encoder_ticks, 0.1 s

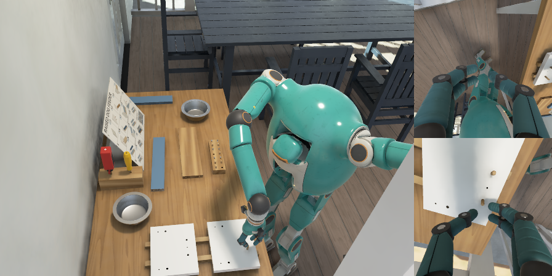R joints 114 4 -109 61 -62 62 80, 447 142 99, 1 0 -100, -99 16 -1, 18, tips 0 -18 145, 12 17 147, -12 17 146. L joints 32 124 -48 118 -51 60 -43, 264 444 189, -10 -25 -96, 73 -68 10, 18, tips 0 18 145, 12 -17 147, -12 -17 146. Torso joints 474. Base. Camera 1038 570 1283, -47 -56 -68, -79 61 4
3341,2092,813,2739,1341,2755,2955,18,0,-18,145,12,17,147,-12,17,146,2410,3455,1502,3392,1469,2734,1564,18,0,18,145,12,-17,147,-12,-17,146,474,0,0,2048

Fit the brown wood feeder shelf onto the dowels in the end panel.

3349,2120,815,2774,1344,2766,2941,37,0,-31,145,12,30,146,-12,30,146,2410,3455,1502,3393,1468,2734,1566,18,0,18,145,12,-18,147,-12,-17,146,474,0,0,2048
